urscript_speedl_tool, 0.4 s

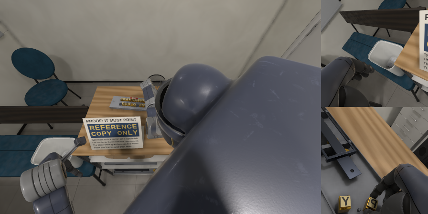R 40 743 491, 17 98 13, 62 0 -79, 8, tips 15 30 125, 16 63 126, 7 43 69, -10 40 61, -21 40 55. L -352 542 108, 0 100 0, 88 0 -47, 96, tips 15 12 123, 21 -106 124, 4 -106 125, -13 -107 122, -28 -104 102. Base. Head -62 54. Camera 771, 0 81 59, 100 0 0

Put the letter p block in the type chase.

speedl(in_tool([0.007, 0.000, -0.035, 0.00, 0.00, 0.00]), a=5) # right
rq_move(255) # right
set_thumb([0.000, 0.000, 0.000]) # right
set_index([0.000, 0.000, 0.000]) # right
set_middle([0.000, 0.000, 0.000]) # right
set_ring([0.000, 0.000, 0.000]) # right
set_little([0.000, 0.000, 0.000]) # right
speedl(in_tool([0.000, 0.000, 0.000, 0.00, 0.00, 0.00]), a=5) # left
rq_move(0) # left
set_thumb([0.000, 0.000, 0.000]) # left
set_index([0.000, 0.000, 0.000]) # left
set_middle([0.000, 0.000, 0.000]) # left
set_ring([0.000, 0.000, 0.000]) # left
set_little([0.000, 0.000, 0.000]) # left
set_base([0.000, 0.000, 0.000])
set_head([0.00, 0.00])
